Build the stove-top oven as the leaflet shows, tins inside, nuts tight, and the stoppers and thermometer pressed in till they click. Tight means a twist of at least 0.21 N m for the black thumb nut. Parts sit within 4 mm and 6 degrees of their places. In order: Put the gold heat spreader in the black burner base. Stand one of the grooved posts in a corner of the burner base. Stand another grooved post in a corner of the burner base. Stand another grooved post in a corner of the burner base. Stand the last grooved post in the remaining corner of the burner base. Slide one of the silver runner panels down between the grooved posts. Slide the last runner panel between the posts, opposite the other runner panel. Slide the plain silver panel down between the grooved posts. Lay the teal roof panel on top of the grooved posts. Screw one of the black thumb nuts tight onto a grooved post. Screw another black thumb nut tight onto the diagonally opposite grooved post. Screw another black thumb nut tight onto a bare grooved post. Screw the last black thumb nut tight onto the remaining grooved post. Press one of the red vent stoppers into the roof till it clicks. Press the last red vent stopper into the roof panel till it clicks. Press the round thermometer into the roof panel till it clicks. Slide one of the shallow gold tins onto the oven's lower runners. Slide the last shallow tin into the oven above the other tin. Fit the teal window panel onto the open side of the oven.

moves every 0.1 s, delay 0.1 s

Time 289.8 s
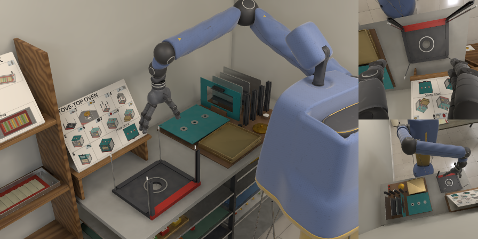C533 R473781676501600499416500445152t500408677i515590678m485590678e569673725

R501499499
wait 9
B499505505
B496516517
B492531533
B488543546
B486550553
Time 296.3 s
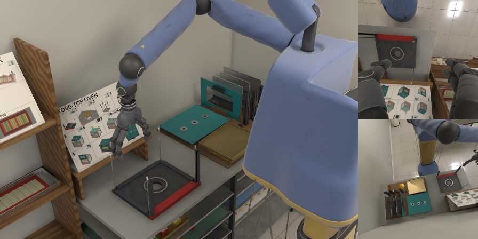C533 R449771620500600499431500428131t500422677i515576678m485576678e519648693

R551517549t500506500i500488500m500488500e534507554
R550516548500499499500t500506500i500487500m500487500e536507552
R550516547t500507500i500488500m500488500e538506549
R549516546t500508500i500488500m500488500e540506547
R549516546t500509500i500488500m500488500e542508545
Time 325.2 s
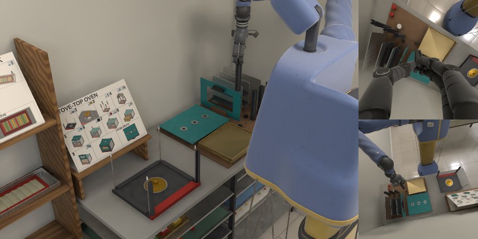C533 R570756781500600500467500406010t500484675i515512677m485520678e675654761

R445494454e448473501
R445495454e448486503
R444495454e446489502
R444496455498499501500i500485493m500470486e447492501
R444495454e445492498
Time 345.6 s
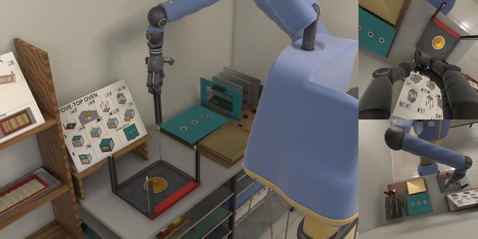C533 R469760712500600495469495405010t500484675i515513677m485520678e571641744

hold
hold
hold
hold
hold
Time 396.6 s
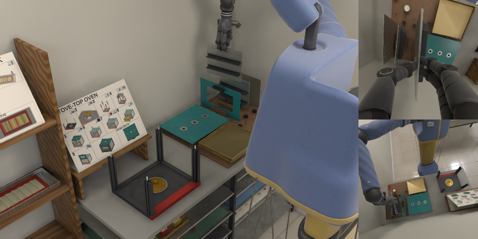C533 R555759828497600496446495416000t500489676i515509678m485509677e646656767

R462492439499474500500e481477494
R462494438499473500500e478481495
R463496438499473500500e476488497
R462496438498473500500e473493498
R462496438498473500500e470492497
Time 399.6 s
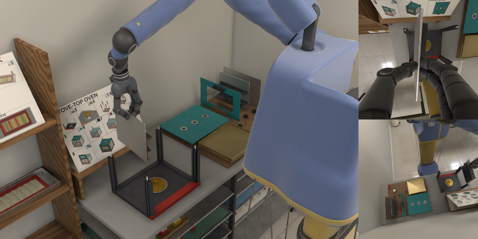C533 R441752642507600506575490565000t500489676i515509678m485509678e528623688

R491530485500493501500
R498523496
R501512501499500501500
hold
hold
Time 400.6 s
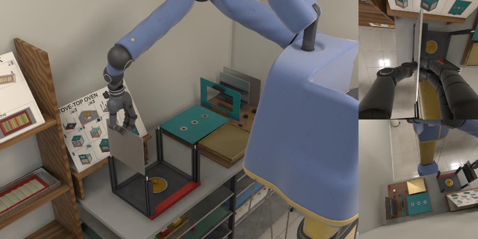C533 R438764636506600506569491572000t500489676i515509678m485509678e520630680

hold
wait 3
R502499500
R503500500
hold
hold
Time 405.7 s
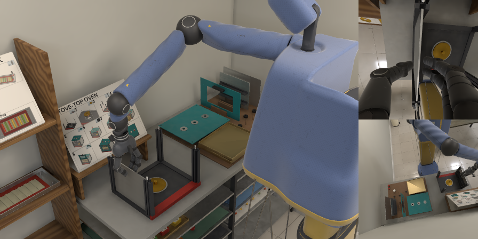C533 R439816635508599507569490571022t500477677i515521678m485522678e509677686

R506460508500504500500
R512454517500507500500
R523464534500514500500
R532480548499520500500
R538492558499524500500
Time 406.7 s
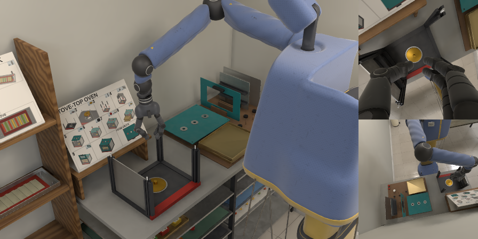C533 R464797676509600502597491521022t500477677i515521678m485522678e537666726

R538499556500524499500e547500539
R538499557500524499500e545487531
R537497556501524500500e546490529
R537497556501524500500e551499531
R538498556500524500500e553505530
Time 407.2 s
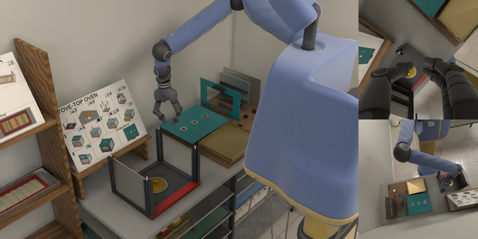C533 R483796706508600498597492477022t500477677i515521678m485522678e563663747

R538498557500524500500e553505527
R538497557500524500500
R537497556500524500500
R537498556501524499500
R537498556501524499500e546504514
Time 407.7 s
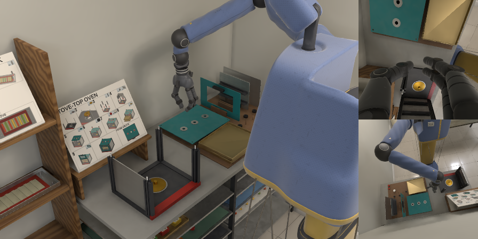C533 R503796737506600494578492438022t500477677i515521678m485522678e592665761

R537497556501524500500
R537497556501524500500
R538498556501524499500
R537498557501524499500e538506506
R537497557501525500500e538507505
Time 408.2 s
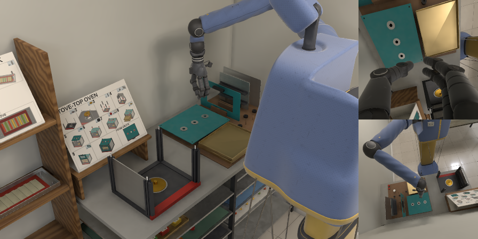C533 R522795767504600492544491411022t500477677i515521678m485522678e617668768

R538497556501524500500e536508504
R538497555501524500500e531509503
R538498555501524499500e526506501
R537497556501524499500
R537497556501524500500
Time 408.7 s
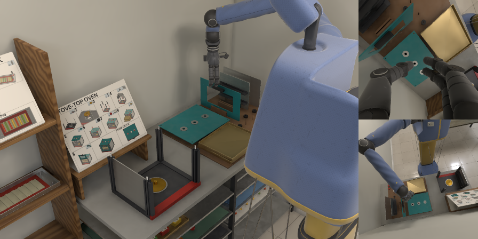C533 R542795798501600491502491400022t500477677i515521678m485522678e636671770

R537497556501524500500
R538498556501524499500e508509501
R537497556501524499500e502508501
R537497556502524499500e499508501
R537499555502524499500e495511501
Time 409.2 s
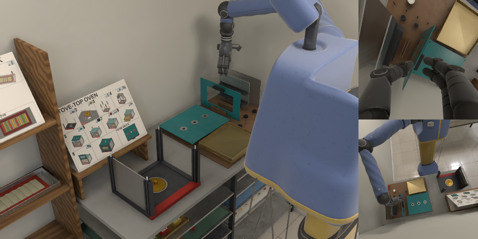C533 R561795829498600491459491409022t500477677i515521678m485522678e645674770

R535503553501523499500e486515502
R528517543501519500500e482522503
R519531530502513500500
R510534514502507499500
R504527503
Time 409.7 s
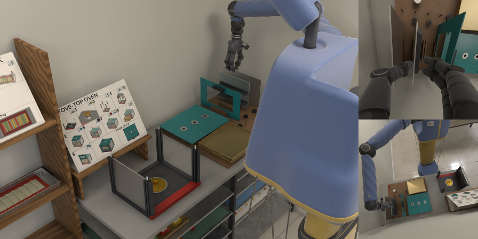C533 R575804852496600493432492428022t500477677i515521678m485522678e641682771

R499513498
hold
hold
hold
hold
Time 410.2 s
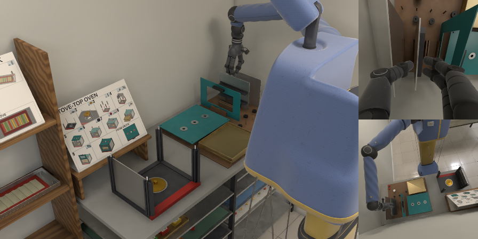C533 R576809852497600494431493428022t500477677i515521678m485522678e639686771

hold
hold
hold
R499497497
hold
hold
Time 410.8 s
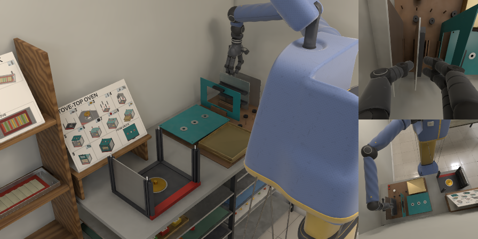C533 R575809852497600494431493428022t500477677i515521678m485522678e639686771

hold
R500505497
R500511497501500500500
R500515498
R500514498
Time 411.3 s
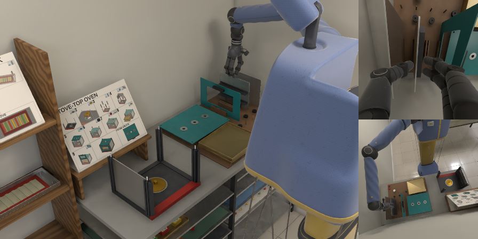C533 R575812852497600494431494428022t500477677i515521678m485522678e639688771

R500513498
R500512498
R500506497
R500500497
hold
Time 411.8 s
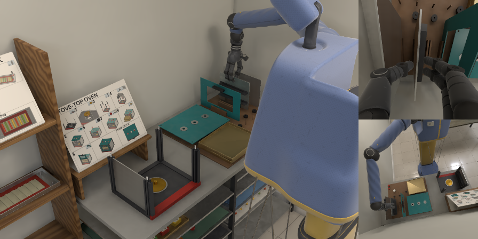C533 R575819852497600494431494428022t500477677i515521678m485522678e637692771

hold
Rt500504500i500495500m500496500
Rt500505500m500495500
Rt500505500i500495500m500495500
Rt500505500i500494500m500495500
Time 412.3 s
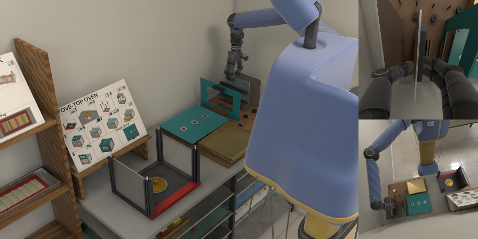C533 R575819852497600495431494428016t500480677i515518678m485519678e638692771

Rt500505500i500495500m500495500
Rt500505500i500494500m500495500
Rt500499500i500494500m500495500
R500498498i500494500m500495500
Rm500495500
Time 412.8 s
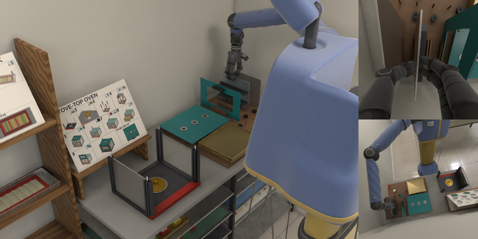C533 R575819852497600495431494428004t500485677i515511678m485512678e638692771

Rt500510496i500494497m500495497
Rt500522490i500487492m500488493
Rt500531484i500479488m500481489
Rt500530484i500478488m500480490
Rm500480490
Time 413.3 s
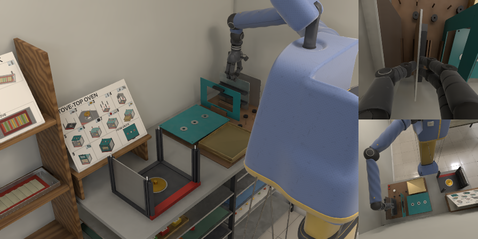C533 R575819852497600495431494428000t500487676i515507677m485507677e638692771

Rt500528485
R500496497
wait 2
R500486497
R500475497
R499467498
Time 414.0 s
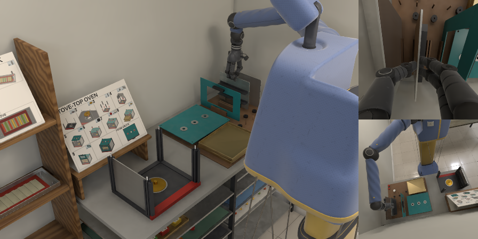C533 R575816852497600495431494428000t500487676i515507677m485507677e639691771

R500465498
R500457498500500500500
R501448498e498476499
R500438497
R497431493
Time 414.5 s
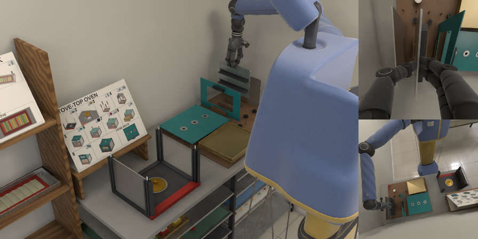C533 R575795852496600495431494428000t500488676i515507677m485508677e643681771

R491432482
R485439469e503471496
R477454455e505471495
R471468445499500500500e503468494
R468480439e502476495
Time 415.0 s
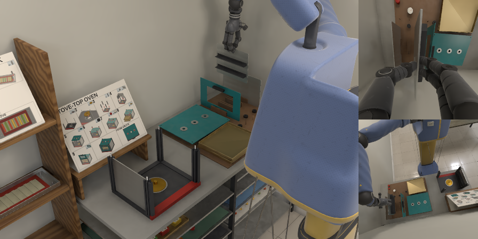C533 R567766838496600496431494428000t500488676i515507677m485508677e651664769

R466485437e499485497
R466488436498500500500e495485497
R466488436e492485497
R466488435e491489498
R466488435e489493499
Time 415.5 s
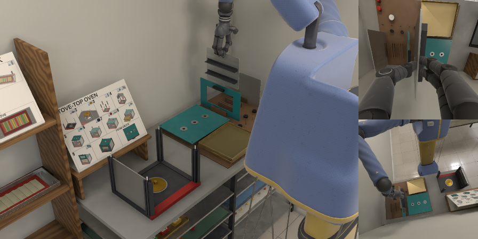C533 R551759807496600496431494428000t500488676i515507677m485508677e653652766

R467488436498500501500e486496500
R466488436e483495500
R466488436e477484497
R466488436e473479495
R466487435e472484496
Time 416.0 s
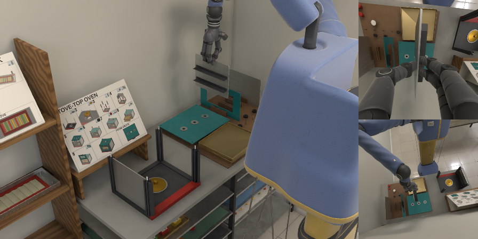C533 R534754775496600495431493428000t500488676i515507677m485508677e645646765

R466488435e470490497
R466488436e468492497
R466488436498500501500e466492496
R466488436e463491494
R466488436e461492493
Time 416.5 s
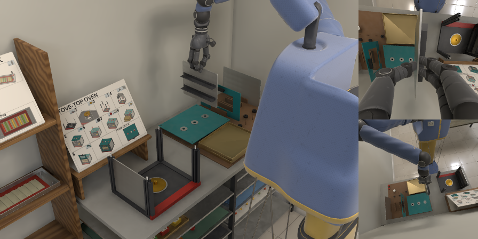C533 R517748742495600494431493428000t500488676i515507677m485508677e628638762

R466488435e458494492
R466488435e457493490
R466489436499500501500e456493488
R467492437e454496486
R469504441e453503487
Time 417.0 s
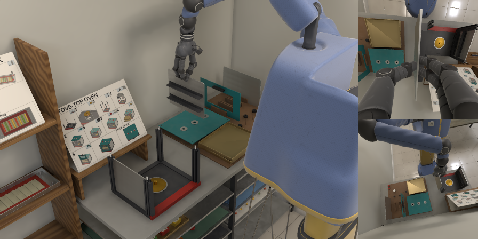C533 R500743710495600494431492428000t500488676i515507677m485508677e605632755

R472520446e454512490
R480534461e463522496
R489541478e476527502
R497536491499500501500e489525506
R500525497e495519506
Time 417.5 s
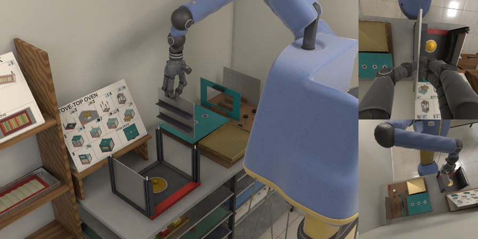C533 R489758689495600493431492428000t500488676i515507677m485508677e583638750

R501513499e499511504
hold
hold
hold
R500498498
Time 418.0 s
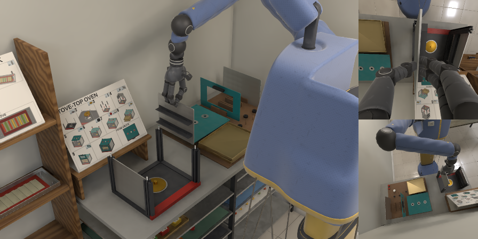C533 R489763689494600493431491428000t500488676i515507677m485508677e581642751

hold
hold
hold
hold
R501500499
hold
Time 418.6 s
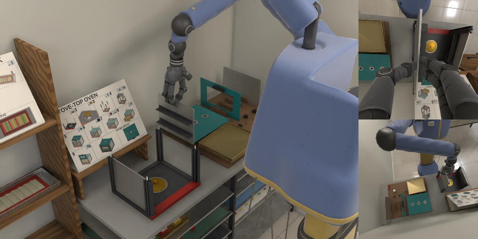C533 R489763689494600493431491428000t500488676i515507677m485508677e581642751

hold
hold
R500502499
R499507499
R499507499499500499500
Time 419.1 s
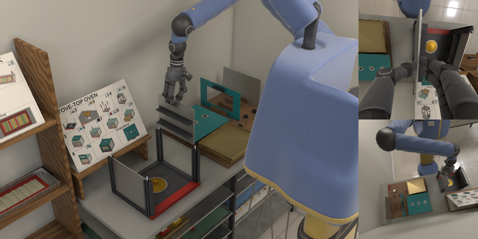C533 R490764690494600493431491428000t500488676i515507677m485508677e581643751

R499504499
R500504499500500500500
R500506498
R501508498
R500508498
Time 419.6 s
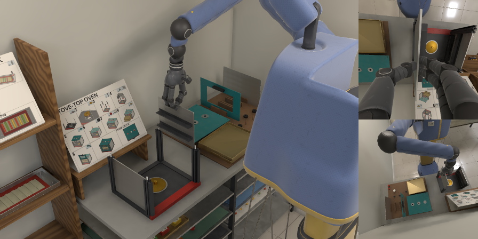C533 R489769690495600492431491428000t500488676i515507677m485508677e580646752

R500505498
hold
hold
hold
R501509498
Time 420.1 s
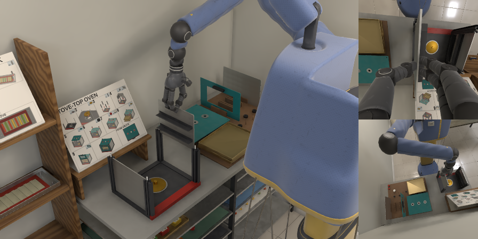C533 R489771690495600492431491428000t500488676i515507677m485508677e580648752

R501522499e497515504
R501533499e494522504
R500538499500500501500e494525504
R501544498e494531505
R501546498e492534504
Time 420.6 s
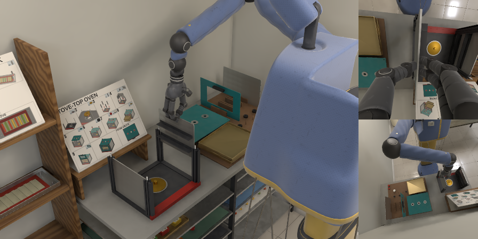C533 R489787690495600492431490428000t500488676i515507677m485508677e577656753

R500547498e490535502
R500546499e491533501
R501540498e495529502
R501531498e496524501
R501521498
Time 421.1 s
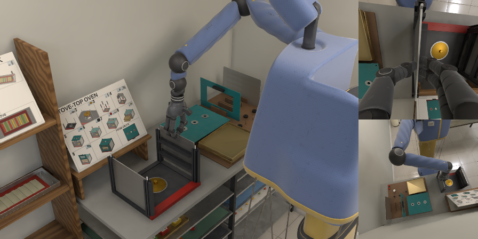C533 R490810690494600492431490428000t500488676i515507677m485508677e572672754

R501513498
R500506499
hold
hold
hold
R500500498t500514493i500488494m500489495
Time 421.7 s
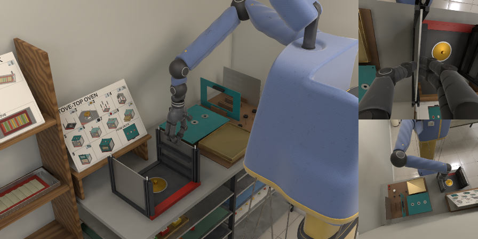C533 R490816690494600492431490428000t500487676i515508677m485508677e571677754

Rt500499500i500499500m500499500
Rt500499500i500501500m500501500
Rt500498500i500503500m500503500
Rt500497500i500504500m500504500
R500499499t500492500i500511500m500510500
Rt500491500i500511500m500510500
Rt500495501m500508501
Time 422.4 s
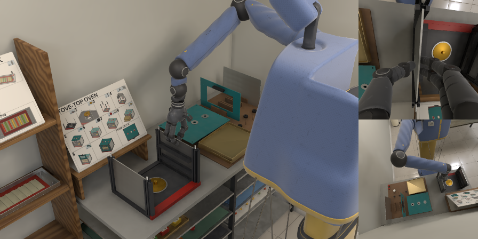C533 R490816690494600492431490428012t500480676i515515678m485515677e571677754

hold
Rm500502501
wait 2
R500492498
R500481498
R503467503e512479504
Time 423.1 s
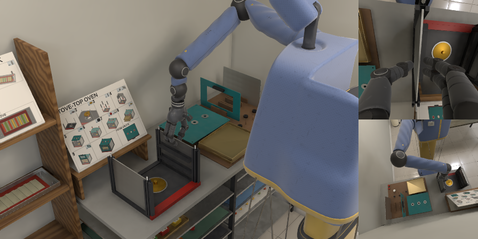C533 R490815690494599492431490428021t500477677i515521678m485521678e571677754

R508455511e519470505
R516457526e533471511
R525473543e546482517
R533488555e555492520
R535495560e555497518
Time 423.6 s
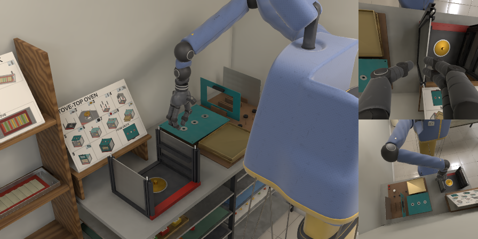C533 R496798701493599492431490428021t500477677i515522678m485521678e585664759

R535497560e553498515
R534498559e550498512
R534498557e549500510
R534497557e547501508
R534497559e545501506
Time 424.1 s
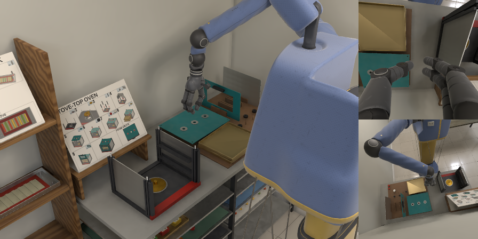C533 R514797733494599491431489428021t500477677i515521678m485521678e613662767

R535498559e541502504
R535498559501500499500e538502503
R535497559e537509503
R534497558e536516503
R534498558
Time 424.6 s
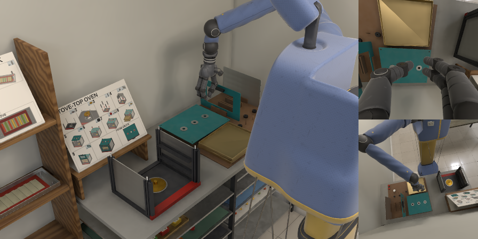C533 R531796765494599492431490428021t500477677i515521678m485521678e636663769

R535497559
R534497559
R534497559e520514500
R534497558
R535497558
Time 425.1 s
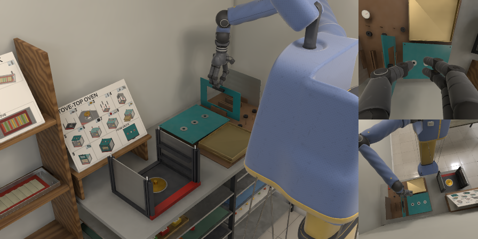C533 R549795797494599491431489428021t500477677i515521678m485521678e651669769

R534496559
R534497559e496502501
R534497558e488501502
R534496558e482503503
R534497558e478507503
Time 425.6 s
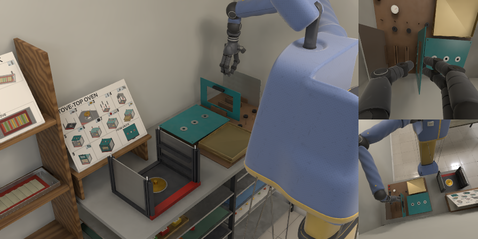C533 R567795828494599491431489428021t500477677i515521678m485521678e653671769

R534498559
R534499559
R530508552502500499500
R522524539
R513533524
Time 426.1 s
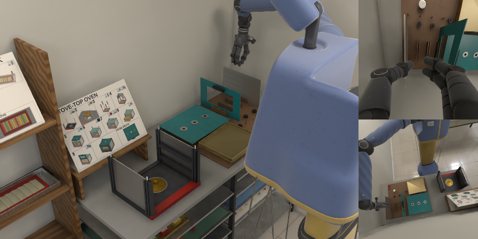C533 R585796859493599491431489428021t500477677i515521678m485521678e640676771

R505531510
R500520500e482528500
R499508496
hold
hold
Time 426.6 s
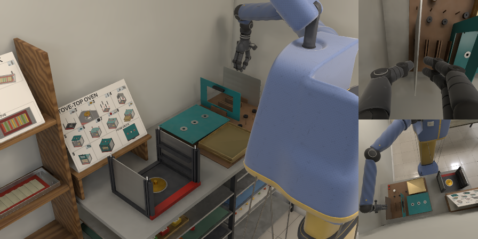C533 R588809866494600492431490428021t500477677i515521678m485521678e631688771

hold
hold
hold
hold
hold
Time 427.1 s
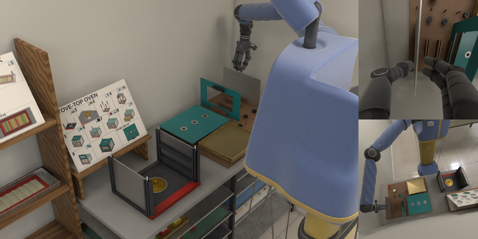C533 R588809866494600493431491428021t500477677i515521678m485521678e631688771

R502505495
R502511494501500500500
R501515495e492524498
R501514497e487526498
R501515496
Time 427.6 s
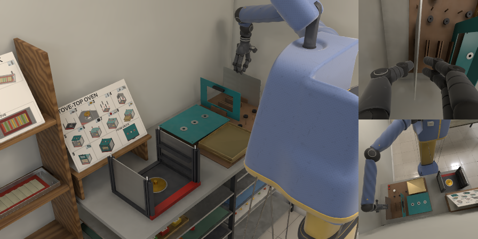C533 R588813865494600493431491428021t500477677i515521678m485521678e633690771

R501512496
R501507496
hold
hold
hold
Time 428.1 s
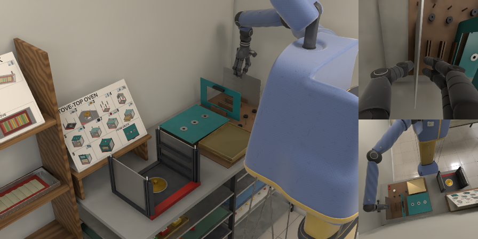C533 R588819865494600493431491428021t500477677i515521678m485521678e632695771

Rt500505500i500497501m500496500
Rt500506500i500496501m500495500
Rt500506500i500495500m500495500
Rt500506500i500494500m500495500
Rt500506500i500494500m500495500
